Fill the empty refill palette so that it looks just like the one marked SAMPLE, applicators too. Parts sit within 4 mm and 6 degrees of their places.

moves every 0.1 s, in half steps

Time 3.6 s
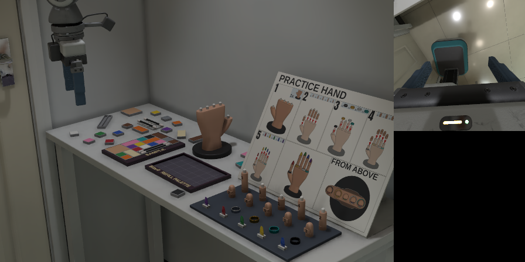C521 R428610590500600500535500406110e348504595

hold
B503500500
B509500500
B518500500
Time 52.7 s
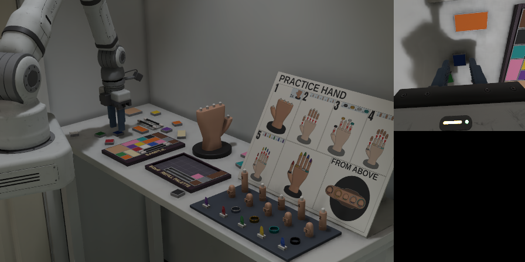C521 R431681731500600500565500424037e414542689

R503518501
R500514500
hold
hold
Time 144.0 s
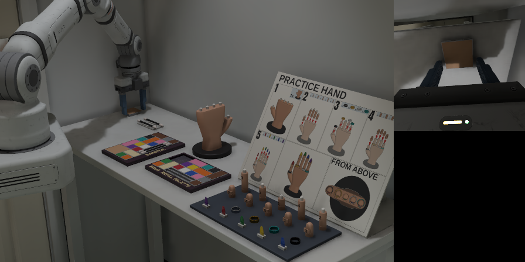C521 R440685779500600500579500561065e416573707

hold
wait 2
R500498500500500500488
hold
hold
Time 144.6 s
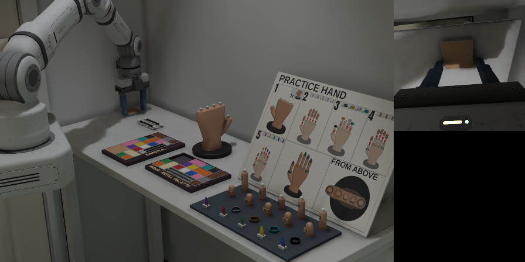C521 R440685779500600500579500561061e416573707

hold
hold
hold
R499492498
R500478496500502500500
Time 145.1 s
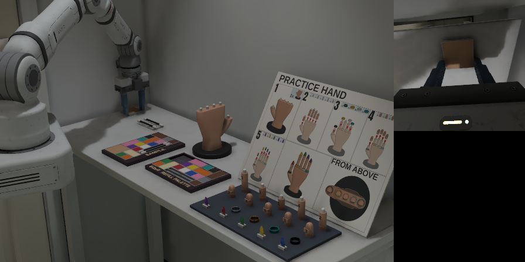C521 R440684779500600500579500561055e416572706

R506464474500508500500
R516458441500518500500
R525462409500528500500
R531474390498538501500
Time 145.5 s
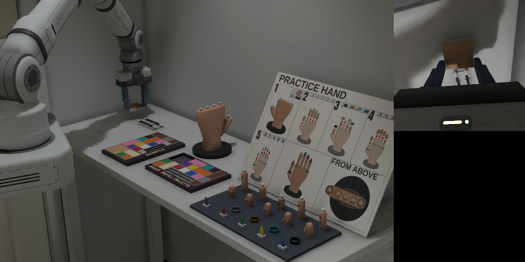C521 R443676765500600500588499548055e417559700

R532486380498544501500
R535494376498548501500
R534498374500552500500
R533500377500556500500
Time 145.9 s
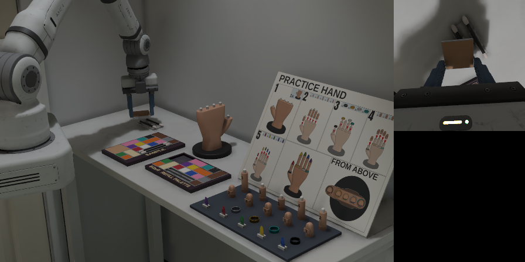C521 R450675738500600501599500513055e423545688

R533500377498556501500
R535500376498558501500
R536500378498558501500
R538498379497558499500
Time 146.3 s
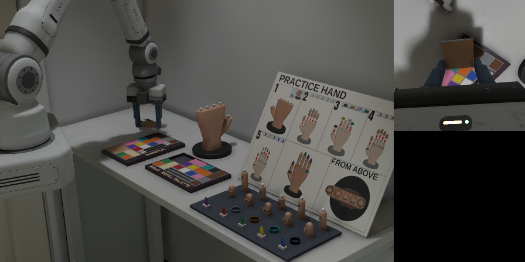C521 R457675712500600501596501470055e429536677

R541498379497556499500
R544500380498552501500
R550500384500548500500
R559500388499546498500
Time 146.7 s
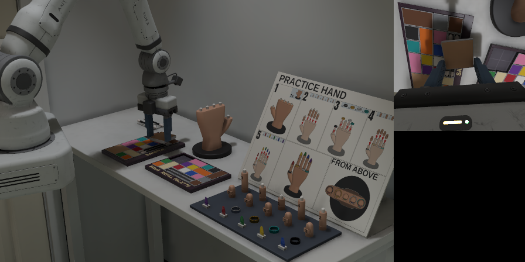C521 R467675687500600501577501437055e438531663

R561504396497540499500
R561512407498532501500
R549520432500522500500
R528526464499510498500
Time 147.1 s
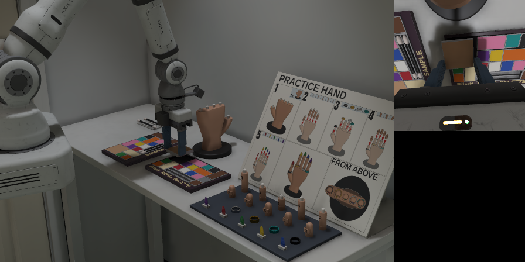C521 R478677670499600501563501422055e447532652

R511522487497504499500
R504512498
hold
hold
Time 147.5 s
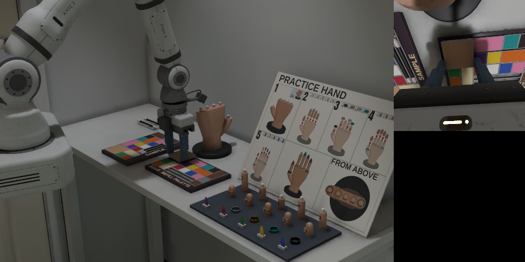C521 R479680668500600500561500421055e450535652

hold
hold
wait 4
R499500498
R497504499
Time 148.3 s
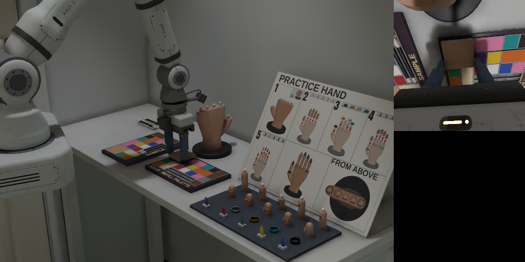C521 R479680669500600500561500421055e450535652

R497508499
R500510500
R500510500
R500508500
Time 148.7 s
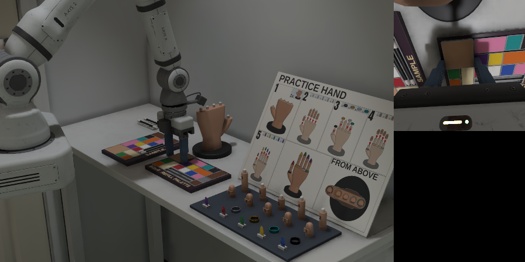C521 R479683668500600500561500421055e451536653

hold
hold
hold
R500500500502500499504
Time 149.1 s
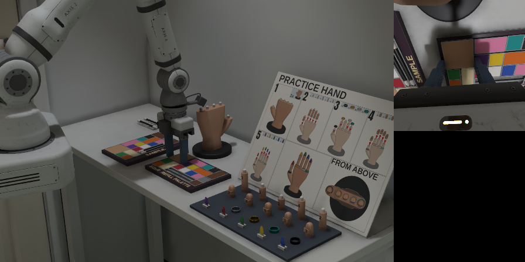C521 R479683669500600500561500421055e451537653

hold
hold
hold
R500492500
R498478501500498500500
